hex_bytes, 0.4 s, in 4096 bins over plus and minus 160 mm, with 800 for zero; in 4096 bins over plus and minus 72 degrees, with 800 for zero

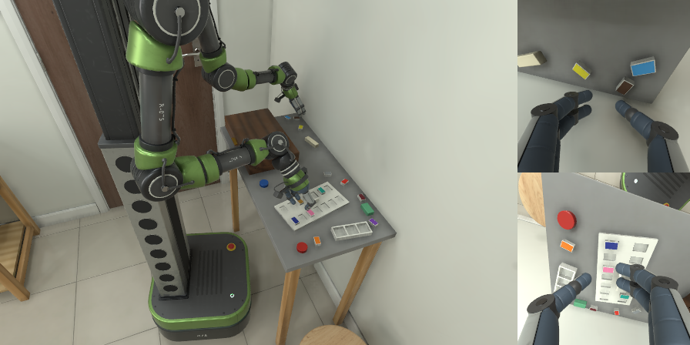R 156 787 698, 25 97 7, -66 11 75, 34, tips 0 -26 145, 12 25 146, -12 25 146. L 213 837 1333, 46 88 -10, -28 25 92, 32, tips 0 25 146, 12 -24 147, -12 -24 147. Base. Camera 1700, 1 68 73, 100 -2 0

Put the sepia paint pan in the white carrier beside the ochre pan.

800800800800800800BB08008008008008008008008008008638488FB800800800BDC800800800800800800800800800800800800
